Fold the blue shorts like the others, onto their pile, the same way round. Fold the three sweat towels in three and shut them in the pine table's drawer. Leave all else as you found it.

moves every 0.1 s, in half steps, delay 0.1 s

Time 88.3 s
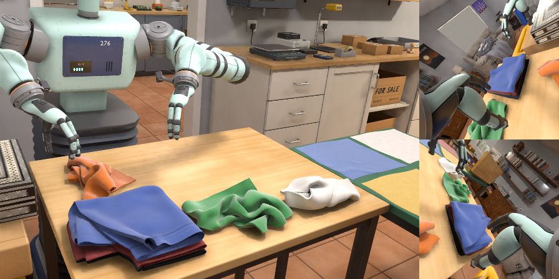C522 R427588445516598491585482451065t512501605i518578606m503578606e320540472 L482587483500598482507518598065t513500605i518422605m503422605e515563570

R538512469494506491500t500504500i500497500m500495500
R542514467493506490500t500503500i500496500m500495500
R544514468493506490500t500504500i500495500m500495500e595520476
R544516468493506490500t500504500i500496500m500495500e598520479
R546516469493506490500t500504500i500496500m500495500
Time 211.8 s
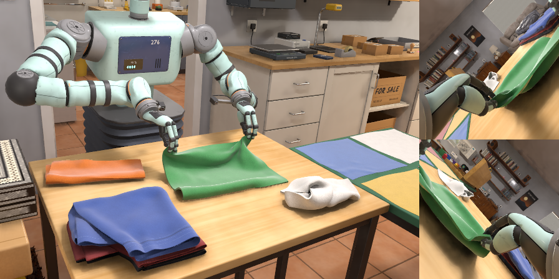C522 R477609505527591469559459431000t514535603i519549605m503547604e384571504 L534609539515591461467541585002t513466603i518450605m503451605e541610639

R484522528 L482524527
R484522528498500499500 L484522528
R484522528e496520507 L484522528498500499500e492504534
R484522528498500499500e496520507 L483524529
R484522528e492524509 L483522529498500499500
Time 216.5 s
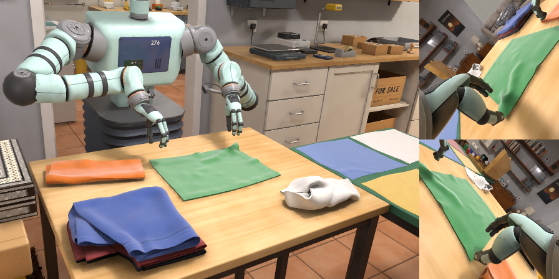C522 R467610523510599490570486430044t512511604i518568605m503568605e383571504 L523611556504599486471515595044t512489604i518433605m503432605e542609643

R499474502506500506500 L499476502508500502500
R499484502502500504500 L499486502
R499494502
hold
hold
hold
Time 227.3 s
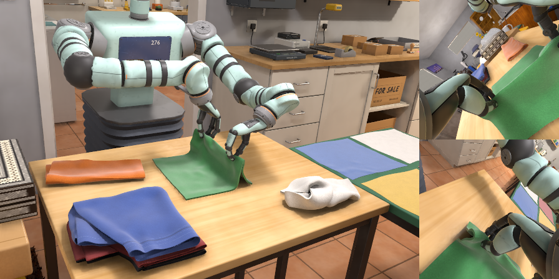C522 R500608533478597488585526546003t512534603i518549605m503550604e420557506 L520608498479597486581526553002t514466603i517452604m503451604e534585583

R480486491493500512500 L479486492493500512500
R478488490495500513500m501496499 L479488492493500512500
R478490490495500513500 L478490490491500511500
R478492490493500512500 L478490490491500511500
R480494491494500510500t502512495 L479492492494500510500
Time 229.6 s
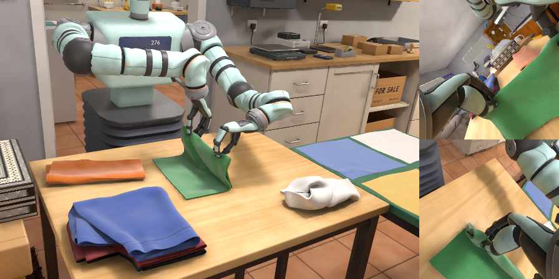C522 R491605528461590479579544543002t512534603i518548604m504549604e421549506 L512605492463590476575544549002t514466603i517452604m503451604e529588582

R516508512497500505500 L515506514496500507500
R517506515497500505500 L517504515497500505500
R517504515495500504500 L518502513495500504500
R520502514495500504500 L520502514
R520502514498500503500 L519504516498500503500
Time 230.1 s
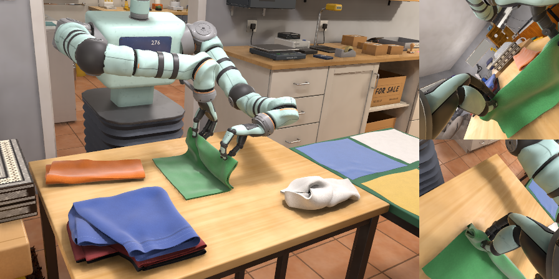C522 R495607530456587476576550542002t512533603i518548604m504549604e428549509 L516607495458587473573550547002t514466603i517452604m503451604e531590584

R518504513498500503500 L517506515498500503500
R518506513 L518506513498500503500
R516508512499500502500 L517506515
R516510512499500502500 L515508514499500502500
R515510514497500501500 L514510513498500503500
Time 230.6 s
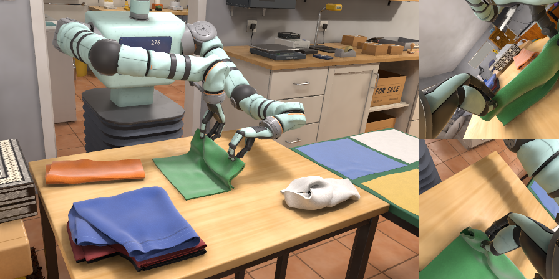C522 R501610533453585475574553541002t512533603i518548604m504549604e436550514 L522610499456585471571553546002t513466603i517452604m503451604e533591587

R514510513497500501500 L514510513
R513512510499500502500 L515512511
R513514510 L513512510
R513514510 L512512512
R511514509 L510514510
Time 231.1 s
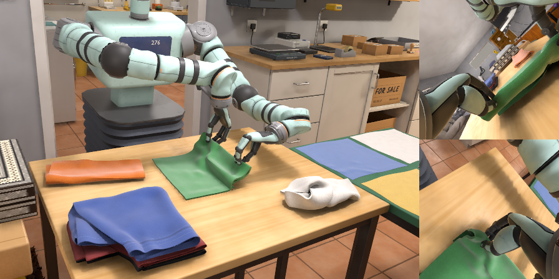C522 R506614536452584474573555540002t512533603i518548604m504549604e441552518 L526614501454584470570555546002t513466603i517452604m503451604e534592588

R509516508 L508516509
R508516507 L508516509
R506516506 L508514507
R504514505 L504514505
R502510504 L501510505
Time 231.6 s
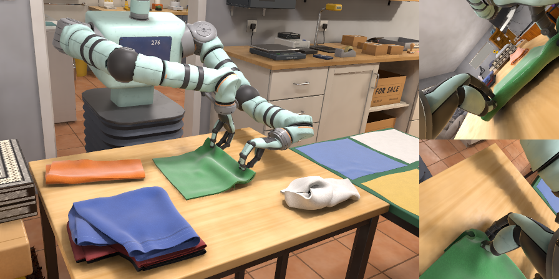C522 R509619538452584474573555540002t512533603i518548604m504549604e444556522 L530619503454584470570555546001t513466602i517452604m503451604e534592589

R500508504 L500506504
hold
hold
L496496502
hold
hold
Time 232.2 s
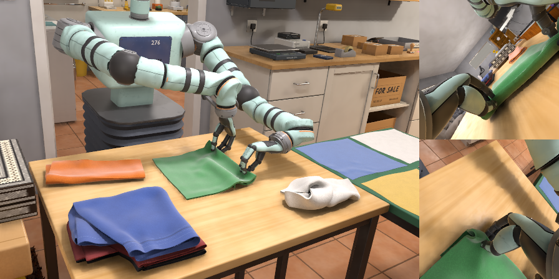C522 R510621539452584474574555540002t512533603i518548604m504549604e445557522 L530621504454584470570554546001t513466602i517452604m503451604e534592589

hold
hold
L494494503
hold
L496496502
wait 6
R499496502502500497500 L498496503501500498500
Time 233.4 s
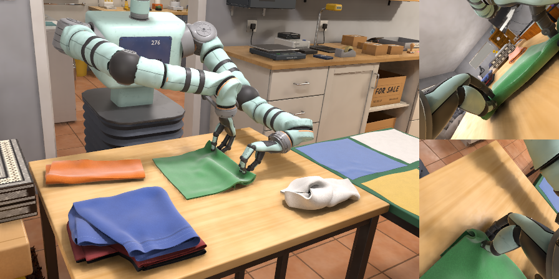C522 R510621539452584474574555540002t512533603i518548604m504549604e445557522 L530621504454584470570554546001t513465602i517452604m503451604e534593589

R499494502503500495500 L498494503503500495500
R499494502502500492500t502509497i500495498m500498499 L498492503505500491500t501494498i500505498m501502499
R499494502504500489500t501500500i500501500m500501501 L500492504506500490500t501503500i500499500m501498500
R499492502506500490500t501492501i500506501m500505501 L501492503506500490500t500509502i500494501m500496501
R501492503506500490500i500504501m499503501 L501490503506500490500t500509502
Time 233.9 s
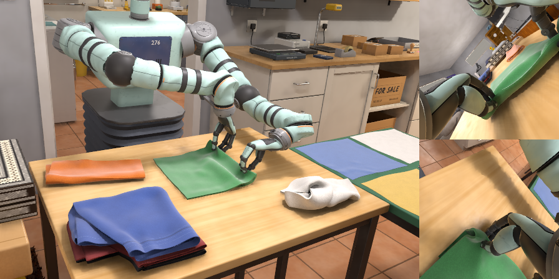C522 R510620539458588477577548542005t512532604i518550605m504550605e442558520 L531621504460588474574548548004t513467603i518451604m504450604e535592590

R501492503506500490500t501488500i500508500m499507500 L500490504506500490500t500511502i500492501m500494501
R499490502506500490500t500496500i500502500m500502500 L500490504506500490500t500505500i500497500m500497500
R499490502507500488500t500493500i500506500m500506500 L499490502506500490500t500507500i500494500m500493500
R499490502507500488500t500498500i500503500m500503500 L499488502507500488500t500501500i500499500m500498500
R499490502507500488500t500493500i500508500m500508500 L498488503507500488500t500506500i500494500m500494500
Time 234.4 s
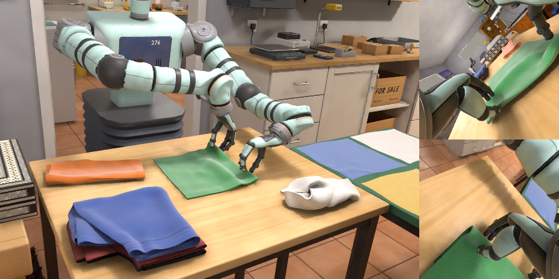C522 R511619540467593482582537544024t513521604i518557605m503557605e438560517 L532619505469593479578537550024t513479604i517442605m503442605e536591590

R498488503507500488500t500498500i500502500m500502500 L500488504507500488500t500502500i500498500m500498500
R499488502504500489500t500493500i500506500m500506500 L501486503506500490500t500507500i500493500m500493500
R499490502505500491500t500498500i500502500m500502500 L499488502507500492500t500502500i500498500m500498500
R499492502505500491500t500494500i500506500m500506500 L498490503506500494500t500507500i500494500m500494500
R499494502 L498492503503500495500
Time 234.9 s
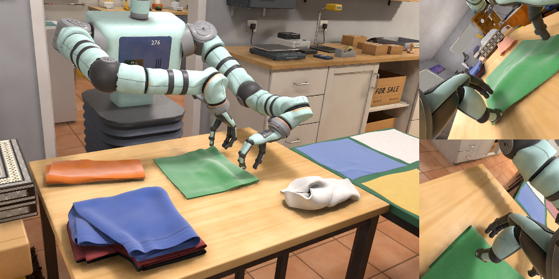C522 R512617540477596487585526546036t513515604i518564605m503564605e434561514 L533617505478596486581527552035t512484604i518437605m503436605e538589589

R497494501502500497500
R497496501501500498500
hold
hold
R496484502502500497500 L496484500503496495500i500499500
R493472500505500491500t500499500i500501500 L492472498506492490500m500499500
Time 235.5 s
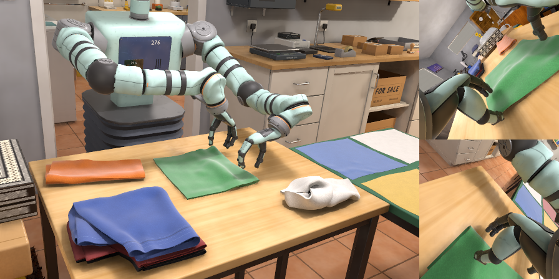C522 R512617540479597488585524546044t512511604i518568605m503568605e432562514 L533617505479597486581525553044t512489604i518433605m503432605e538588589

R487466495508500486500 L488464497508488486500i500499500
R482466492510500483500 L482464494511486485500
R477474489509500484500 L478474490510490487500e490486481
R473486487507500488500 L471484486509494489500
R466492483505500491500 L464490482508498491500
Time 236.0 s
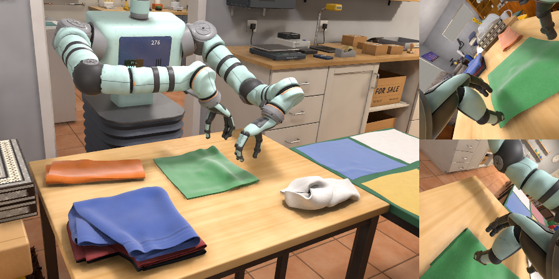C522 R509609539491599495587510548045t512511604i518568605m503568605e424563509 L530610504492599493578511562045t512489604i518432605m503432605e539586588

R459494479505500491500 L460494481507500492500
R457496478505500491500 L459492479505500491500
R459498479504500493500 L459496479504500493500
R463502481 L461500480502500497500
R466506483 L463506483
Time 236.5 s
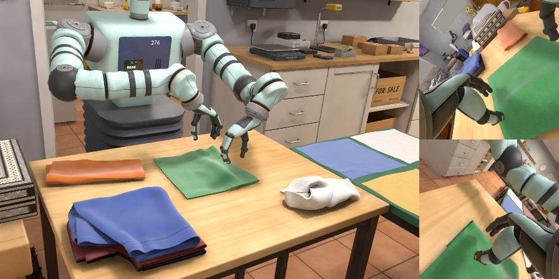C522 R500609533500600500588500548045t512511604i518568605m503568605e409566504 L520609498500600499578501563045t512489604i518432605m503432605e533582581

R470510485 L469510486
R473512487500500500500 L472512488
R478512490 L480510491
R485508494 L485506494
R492502498 L492502498
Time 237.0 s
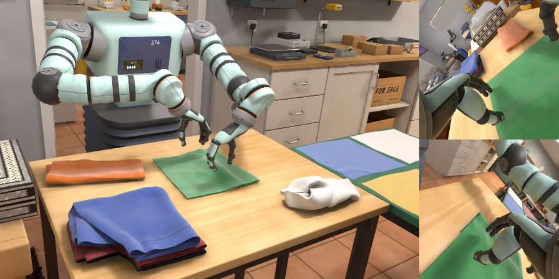C522 R492612528500600500588500548045t512511604i518568605m503568605e401568503 L512612493500600500578500563045t512489604i518432605m503432605e528582577

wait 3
R499498502
hold
L500496504
L502496504
hold
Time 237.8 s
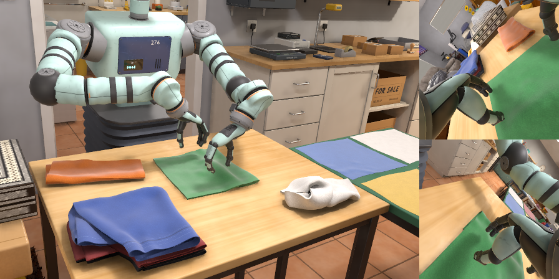C522 R491613527500600500588500548045t512511604i518568605m503568605e400569503 L511613492500600500578500563045t512489604i518432605m503432605e527582577

hold
L498496503
L498498503
R498502503501500498500 L496502502501502498500
R495508504i500499500 L492506502501504498500m500501500
R495512504502500497500 L488510500502504497500
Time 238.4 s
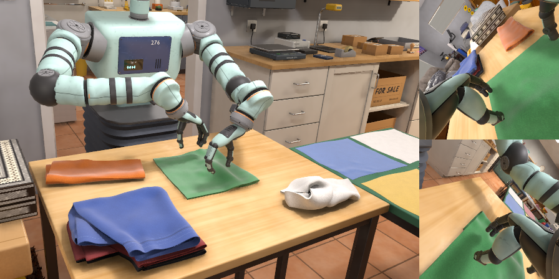C522 R491614528501600500588499548045t512511604i518568605m503568605e399569503 L511613492501600500578499562045t512489604i518432605m503432605e527582577

R495516504502502497500t500501500 L487516499502506497500t500499500m500501500
R494518503502502497500i500499500m500499500 L488518500502506497500i500501500m500501500
R495518504500502496500 L493518500502506497500
R497520505500502496500 L495518501502504497500
R498520503502500497500 L498518503502502497500
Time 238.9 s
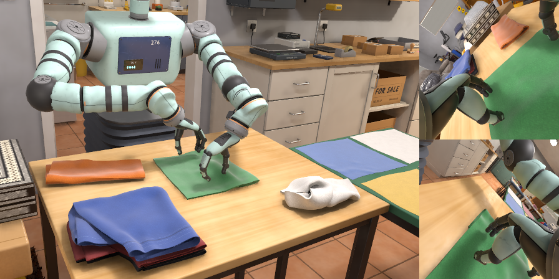C522 R490619528504600502589496546043t512511604i518567605m503567605e396574504 L509619492504600502581496558043t512489604i518433605m503433605e524581574

R499518502 L498516503502502497500
R499516502501500498500 L499514502
R499512502 L499510502
R499506502 L500508504
R499502502 L500502504501500498500
